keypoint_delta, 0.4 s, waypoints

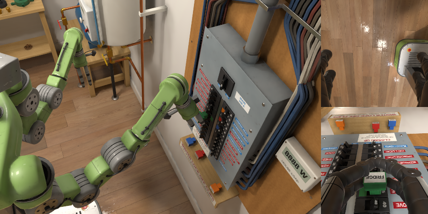R 165 953 692, 39 91 17, -40 0 92, 0, tips 18 -3 145, 18 6 146, -18 24 146, -18 -23 146. L -375 1168 1124, 0 100 0, 42 0 -91, 126, tips 18 74 147, 18 -74 147, -18 -74 147, -18 74 147. Base. Camera 2154, 3 79 62, 100 -3 0

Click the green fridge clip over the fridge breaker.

R509500502503500497499500505t500530478i500456464m500455474r500544474 L500500500500500500500500500 B500500500
